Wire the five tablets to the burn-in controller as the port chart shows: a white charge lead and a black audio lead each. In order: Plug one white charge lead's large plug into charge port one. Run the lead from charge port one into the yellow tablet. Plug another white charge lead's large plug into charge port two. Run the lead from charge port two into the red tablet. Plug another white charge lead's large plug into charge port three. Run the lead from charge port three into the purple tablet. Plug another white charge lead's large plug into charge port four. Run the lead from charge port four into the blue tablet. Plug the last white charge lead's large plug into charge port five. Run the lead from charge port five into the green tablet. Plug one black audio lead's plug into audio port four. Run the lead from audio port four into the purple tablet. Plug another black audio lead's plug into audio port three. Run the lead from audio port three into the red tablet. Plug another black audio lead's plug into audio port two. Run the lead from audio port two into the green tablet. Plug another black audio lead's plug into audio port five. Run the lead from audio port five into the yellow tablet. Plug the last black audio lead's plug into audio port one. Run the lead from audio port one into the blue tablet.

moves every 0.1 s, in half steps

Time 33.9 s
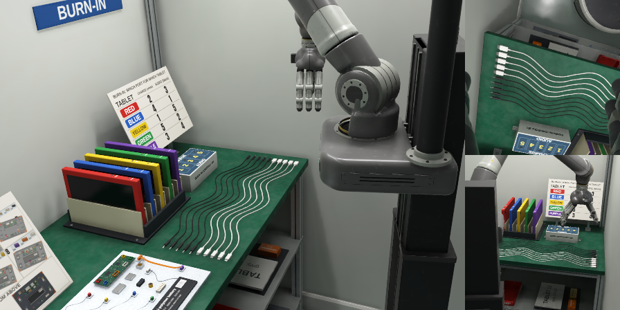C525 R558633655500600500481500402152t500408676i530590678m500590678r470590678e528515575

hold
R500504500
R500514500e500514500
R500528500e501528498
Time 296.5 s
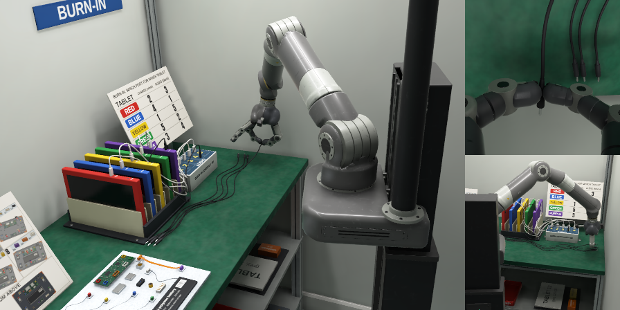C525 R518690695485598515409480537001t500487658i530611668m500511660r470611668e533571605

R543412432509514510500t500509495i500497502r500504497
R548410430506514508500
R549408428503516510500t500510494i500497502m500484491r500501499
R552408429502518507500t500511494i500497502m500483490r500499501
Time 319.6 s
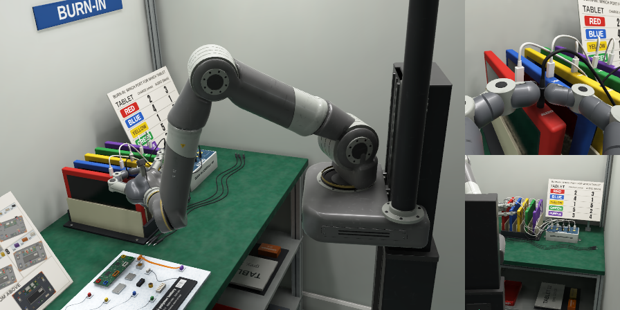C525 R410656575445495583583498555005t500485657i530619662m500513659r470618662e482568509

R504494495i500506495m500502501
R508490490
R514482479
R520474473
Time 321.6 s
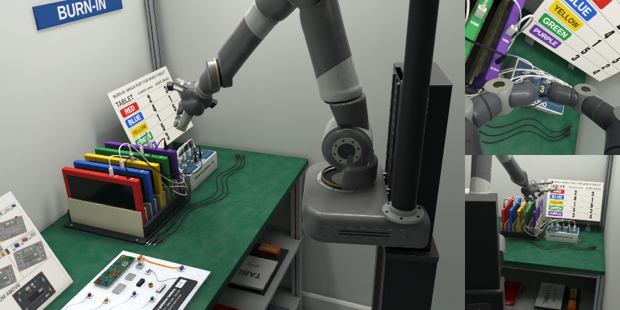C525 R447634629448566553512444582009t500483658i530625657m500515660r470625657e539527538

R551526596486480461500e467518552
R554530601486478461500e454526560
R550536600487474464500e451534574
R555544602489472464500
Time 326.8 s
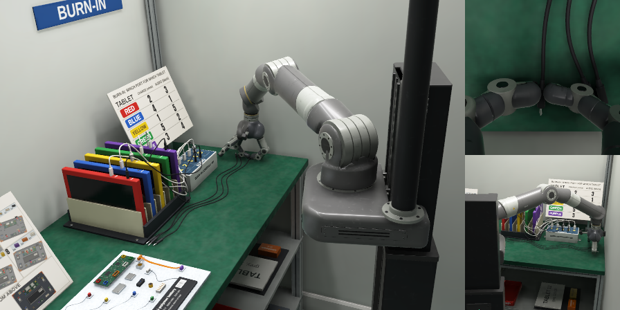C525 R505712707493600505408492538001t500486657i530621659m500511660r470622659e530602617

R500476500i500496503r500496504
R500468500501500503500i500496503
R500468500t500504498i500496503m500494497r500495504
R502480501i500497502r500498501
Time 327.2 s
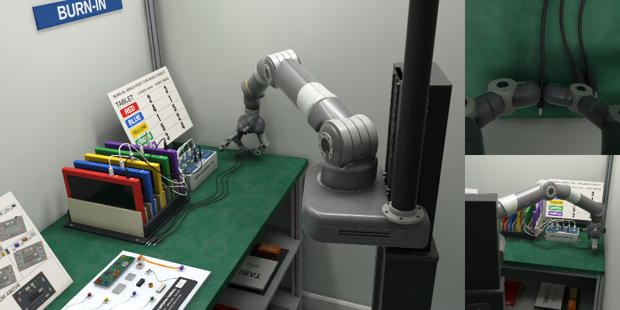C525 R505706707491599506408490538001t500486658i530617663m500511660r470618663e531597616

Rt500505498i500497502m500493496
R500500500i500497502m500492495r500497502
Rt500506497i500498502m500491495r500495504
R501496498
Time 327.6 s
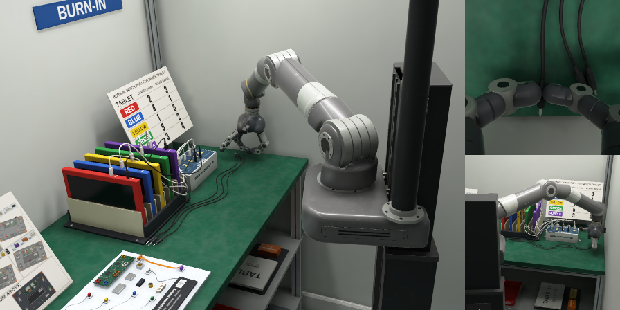C525 R505706707492600505408490538001t500487658i530614665m500511660r470614665e531596616

R505476491502504501500t500506496i500497502m500489494r500496503
R511454481504508501500
R521432463506512502500t500507496i500497502m500488493r500497502
R530422445508516503500
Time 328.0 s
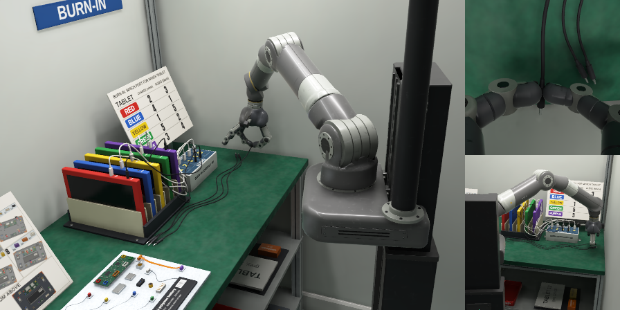C525 R507697703491599509410488543001t500487658i530611667m500511660r470612667e532582611

R540416434506518502500t500508495i500498502m500486492r500497502
R547412427504518501500
R550412424502518501500t500509495i500497502m500485491r500497502
R552410423499518502500t500510494i500499501m500484490r500497502
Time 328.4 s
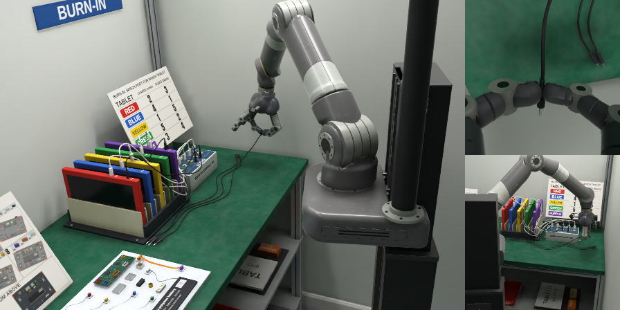C525 R518675685491598516418483555000t500487658i530609669m500510660r470609669e536556595

R557410422497518501500
R558410425496518501500i500499500m500483489r500498501
R559410428494518500500t500511494i500501499m500482489r500498501
R559408428494516498500t500511493i500500499m500481488r500498501
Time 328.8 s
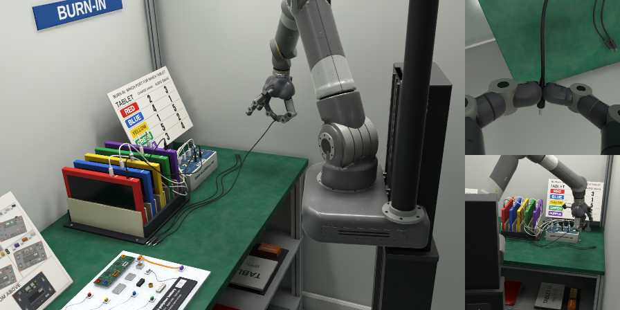C525 R532655668491598516427483566000t500487658i530608669m500510660r470606671e544539575

R562408431492516497500t500512493i500497502r500497501
R564410431490518499500t500512492i500495503m500480486r500497501
R565410436490518499500i500494503m500479486r500497501
R567408436491518497500
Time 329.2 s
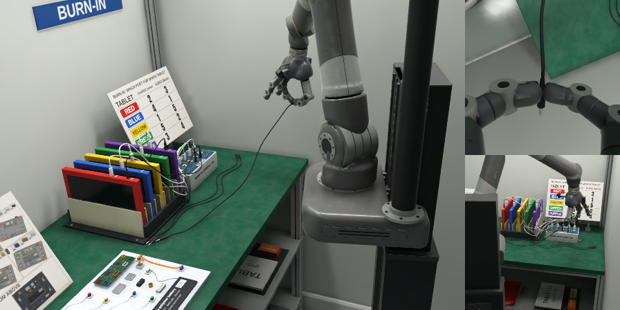C525 R546635653494599513436486576000t500487658i530603672m500510660r470602672e552529556

R569408435489518496500t500513491i500496502m500478485r500498501
R570412438487516495500
R563424446487514495500t500514491i500497502m500477484r500497502
R554438455489512496500
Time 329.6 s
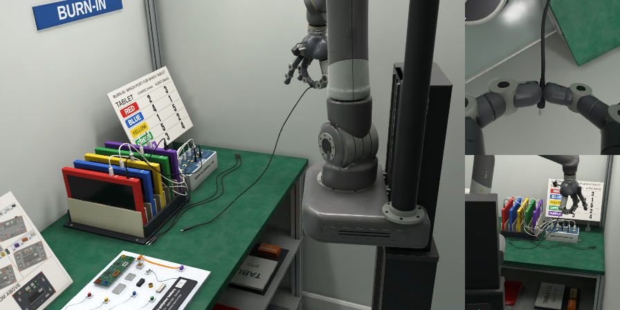C525 R560618640497600507446492584000t500487658i530600674m500510660r470600673e560525540

R542456464491510497500t500515490i500497501m500476482r500497502
R531472473492508497500
R517486487i500497501m500474481r500497501
hold
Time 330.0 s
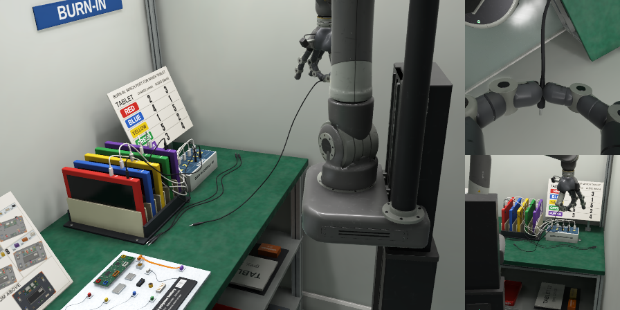C525 R566612634498600504449496586000t500487658i530597675m500510660r470597675e563524535

R500500500
Rt500516489i500498501r500499501
hold
hold
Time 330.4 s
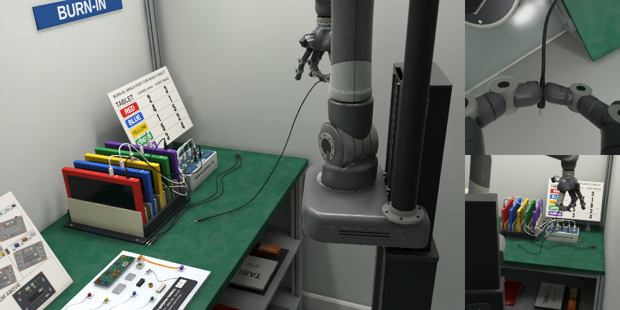C525 R566612634498600503449496586000t500487658i530595676m500510660r470596676e563524535

hold
hold
hold
hold
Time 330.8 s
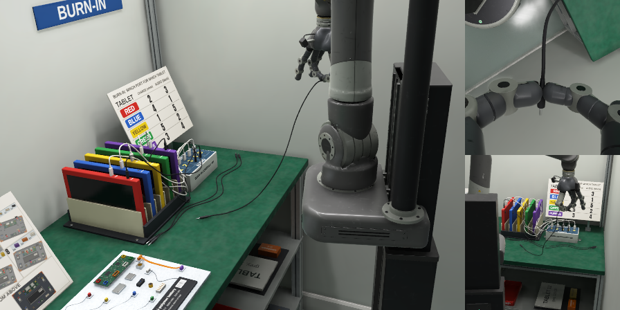C525 R566612634498600503449497586000t500487658i530595676m500510660r470595676e563524535

hold
hold
hold
hold
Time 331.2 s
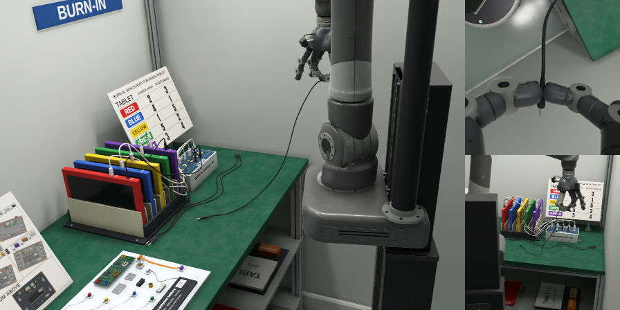C525 R566612634498600503449497586000t500487658i530595676m500510660r470595676e563524535

hold
hold
hold
hold
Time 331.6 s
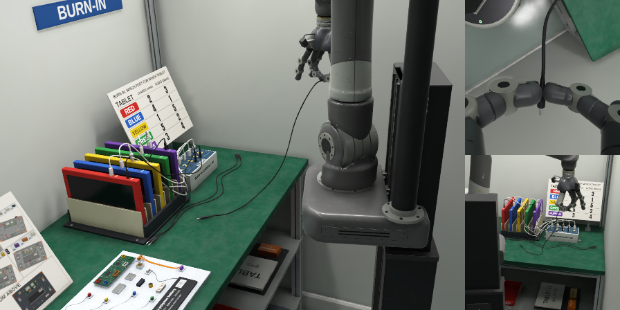C525 R566612634498600503449497586000t500487658i530595676m500510660r470595676e563524535

hold
hold
R480504514502508501500
R460512530506518500500
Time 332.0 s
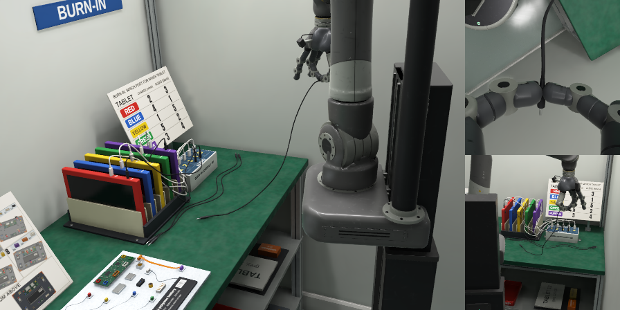C525 R563613637498600504453495588000t500487658i530595676m500510660r470595676e562524536

R440526545510528501500
R428538553513536505500
R419550556518540508500
R411556556523542512500
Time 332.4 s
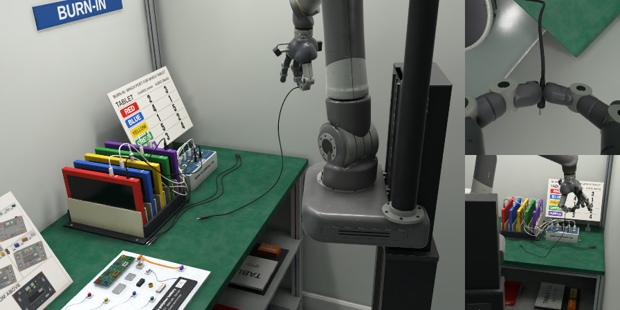C525 R547623649497599515480484597000t500487658i530595676m500510660r470595676e558525543

R408558546526540516500
R404560538529538521500
R402560531531536526500
R402558525534532531500
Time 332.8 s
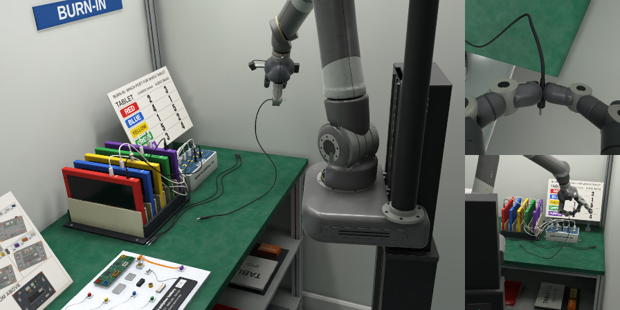C525 R525636658490592537512464593000t500487658i530595676m500510660r470595676e553526547

R407554516533526533500
R411552511533522533500
R421546508530516530500
R434538502525510526500
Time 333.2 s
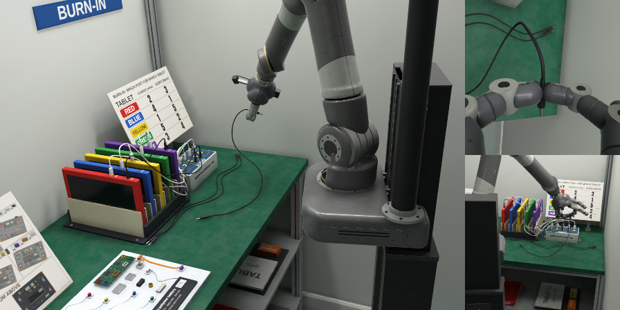C525 R508645661479580556533452581000t500487658i530595676m500510660r470595676e548528550

R444534502521508524500e508510539
R442532501520508526500e502514547
R430538499523506531500
R425542497524504534500
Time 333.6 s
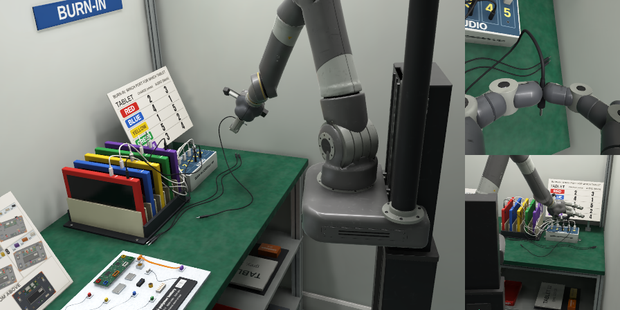C525 R492654662467562571550448569000t500487658i530595676m500510660r470595676e547531560

R425544497524504536500
R425546497522502540500
R424546494520502541500
R424546494519502543500e442584594
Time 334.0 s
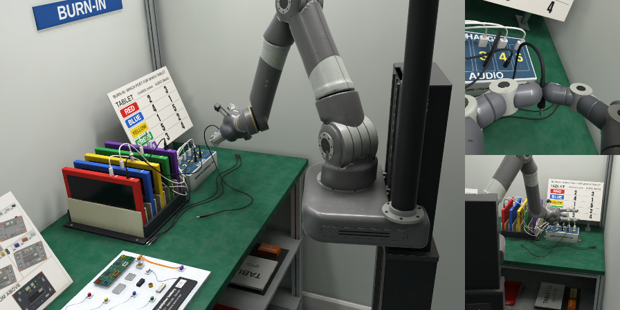C525 R478662662456543579564453561000t500487658i530595676m500510660r470595676e539543580

R422548492518500545500e420600584
R422552492517500548500e408612569
R422554492514500551500e404622556
R426554493510500550500e416624547
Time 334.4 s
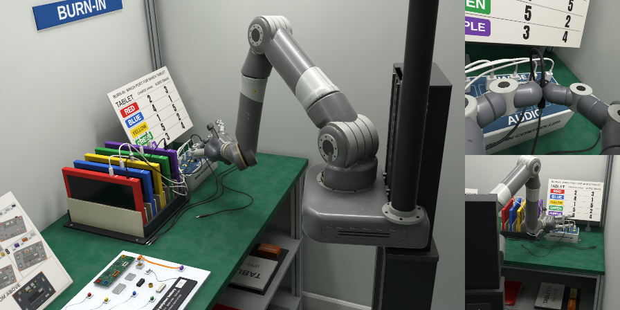C525 R458674661446513583579476556000t500487658i530595676m500510660r470595676e520566595

R436552495506500544500e446618547
R450548497503500539500e472606543
R468536501500502530500e490584535
R478526501500500519500e497554522
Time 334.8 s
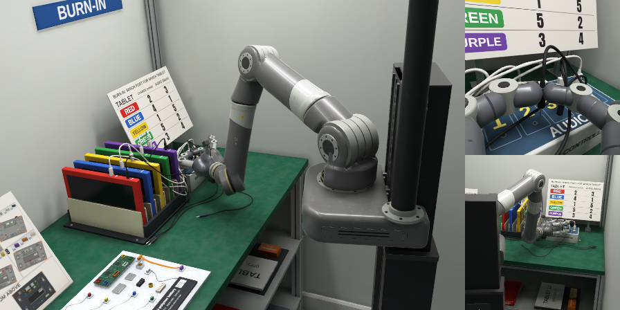C525 R448683661445498584584496555000t500487658i530595676m500510660r470595676e512588604

hold
R500504500501500503500
hold
R500500500
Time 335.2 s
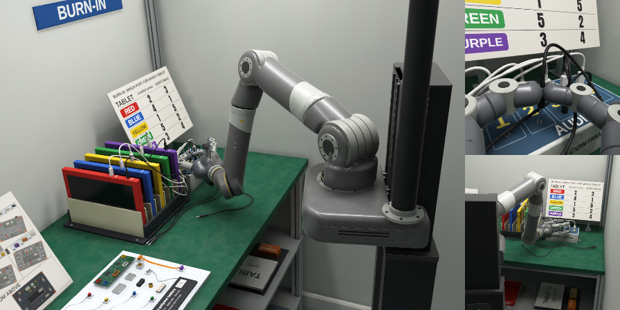C525 R448684661445496584584498555000t500487658i530595676m500510660r470595676e512592605

hold
hold
R500504500
R499512497503500503500
R499512497
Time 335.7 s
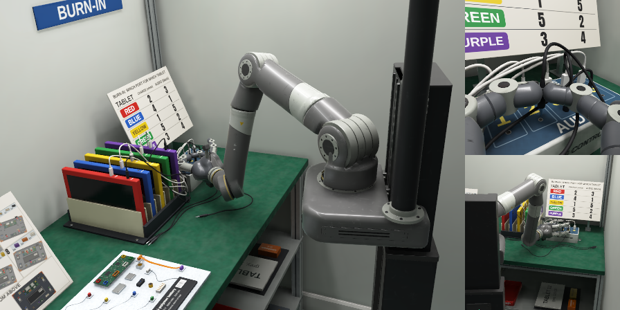C525 R447685661445495583584499555000t500487658i530595676m500510660r470595676e512594606

R500508500
R499504502
R499506502
R499510502
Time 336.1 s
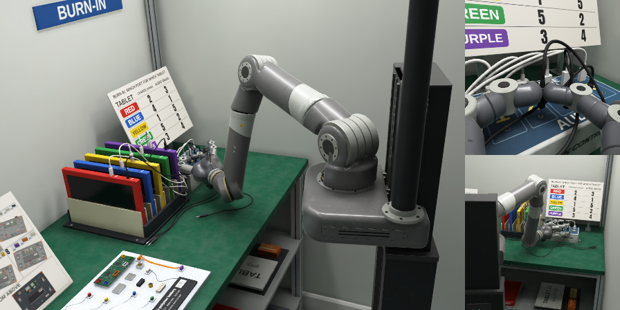C525 R447687661445494584584499555000t500487658i530595676m500510660r470595676e512596606

R500512500
R501512498
hold
hold
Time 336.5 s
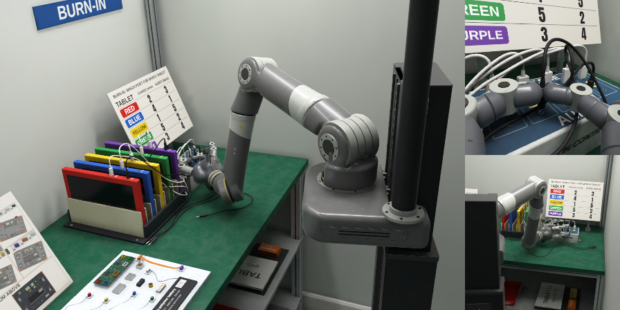C525 R447688661445494584584498555000t500487658i530595676m500511660r470596676e511597607

R500512500
R500520500
R500520500
R502522501
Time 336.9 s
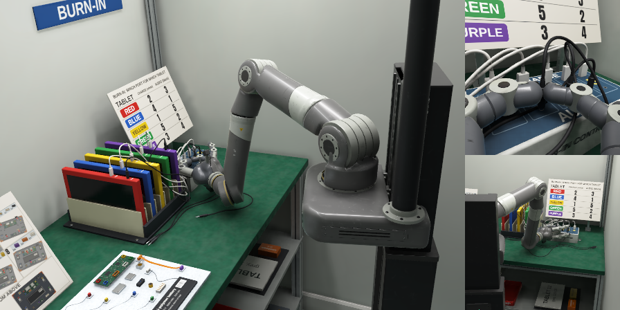C525 R447689661445493584584498555000t500487658i530595676m500511660r470597675e511599607

R500524500
R500520500
R500514500
R500508500
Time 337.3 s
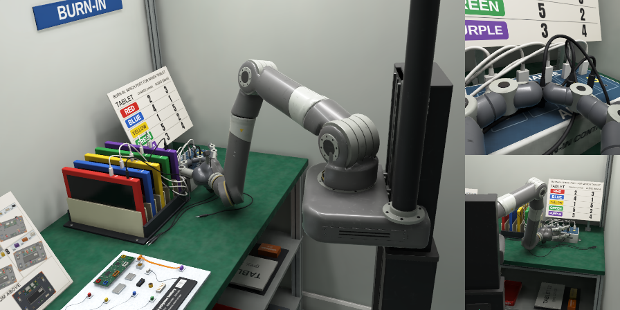C525 R447690661445493584584498555000t500487658i530595676m500511660r470597675e511600607

R500506500
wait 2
R500502500t500514490i500503499m500476483r500500499
R500500500t500506495i500514493m500487491r500506497
Rt500497499i500522487m500501498r500516491
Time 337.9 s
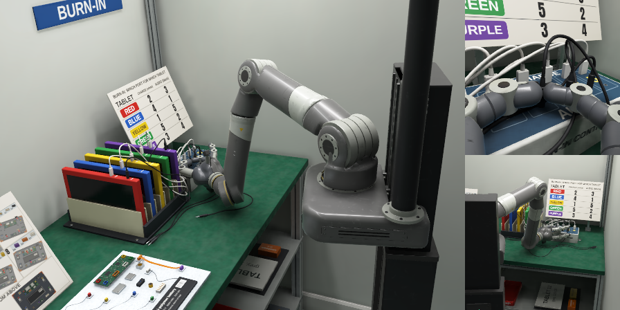C525 R447690661445494584584499555000t500487658i530599675m500511660r470598675e511599607

R500498500t500493501m500506500r500523486
Rt500493500i500516489m500508500r500519487
R501498498t500494501i500512491r500513489
R505496491t500498500m500503500r500507494
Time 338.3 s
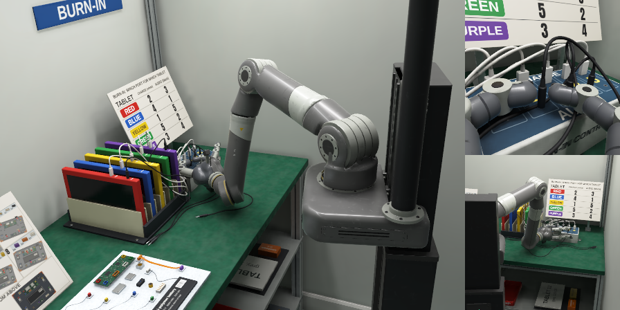C525 R447690661445494583584499555013t500481658i530621660m500517660r470620661e512599607

R509494486498500499500
R508496490490500492500m500499500
R504500495479500486500
R501502496474500483500
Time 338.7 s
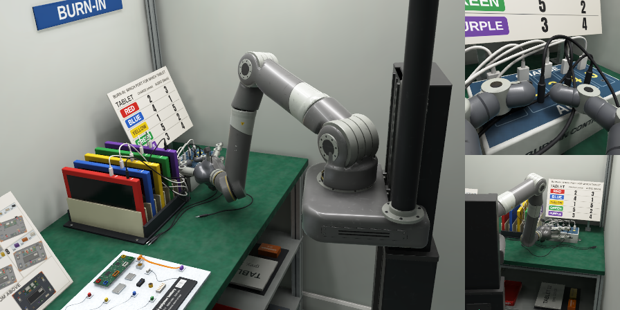C525 R449689659445504583583499555013t500481658i530624658m500517660r470625657e512591605

R503502499473500480500
R503502499471500479500
R503502499471502481500
R503500499472502482500
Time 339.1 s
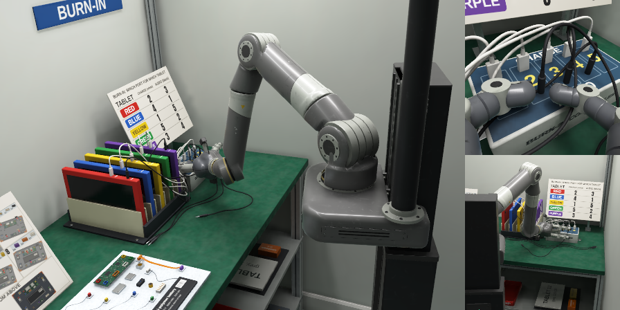C525 R449691658448528580584499555013t500481658i530624658m500517660r470625657e513576598

R501500498474500483500
R501500498483500488500
hold
hold
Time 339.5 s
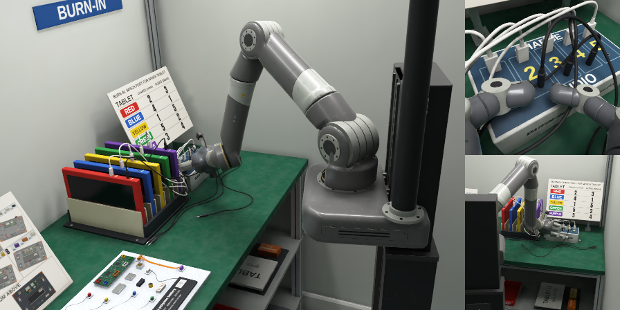C525 R450691658451542576584498555013t500481658i530624658m500517660r470625657e514569594

R499508504
R496514505
R495512507
R495506509
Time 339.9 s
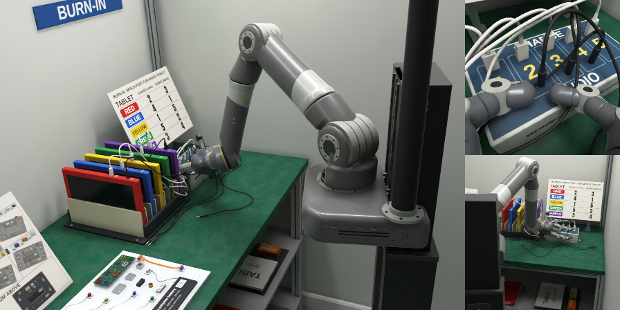C525 R449693659451542576584498555013t500481658i530624658m500517660r470625657e513571595

R492502512
R490502518
R490502518
R492502518
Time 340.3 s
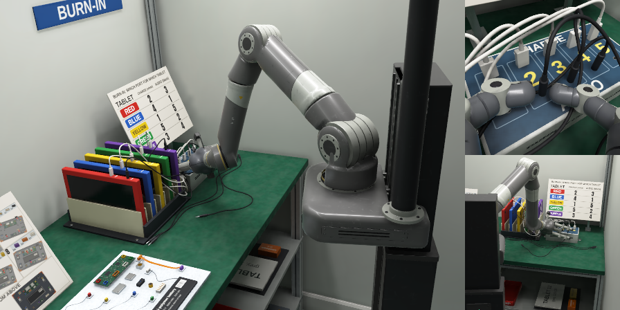C525 R447693661451542576583498555013t500480657i530624658m500517660r470625657e513572595

R493502514
R497500509
R498498506t500500501
R501494504
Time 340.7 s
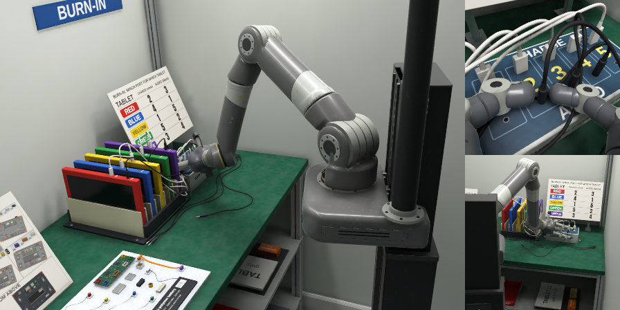C525 R446693663451542576583498555013t500481657i530624658m500517660r470625657e513572595

R502490501
R503488499
hold
hold
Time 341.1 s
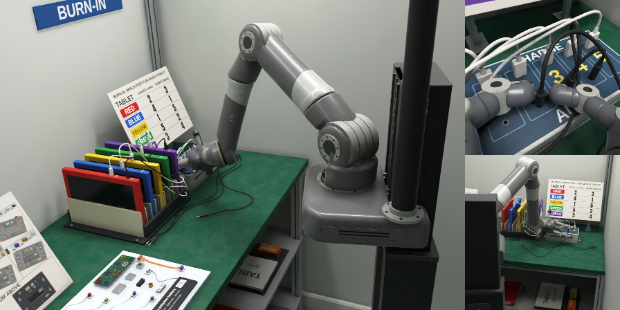C525 R446691663451542576584498555013t500480658i530624658m500517660r470625657e514571594

hold
Rt500505500m500495500
hold
Rt500505500
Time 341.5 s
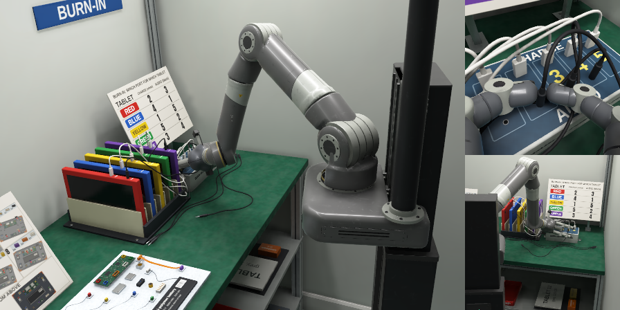C525 R446691663451542576584498555008t500483658i530624658m500514660r470625657e513571594

Rt500499500m500495500
Rt500501498i500501499m500496498
Rt500507495i500498502m500488493r500497503
Rt500513492i500494505m500481488r500493506
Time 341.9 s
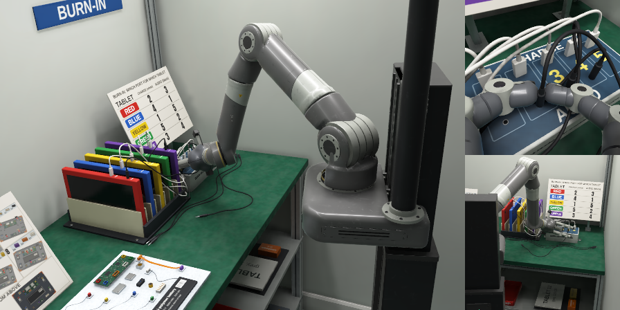C525 R446691663451542576584498555003t500484657i530622659m500511659r470623658e513571594

Rt500515492i500491507m500479487r500492507
Ri500490507r500492507
Ri500493505r500492506
Rr500492506
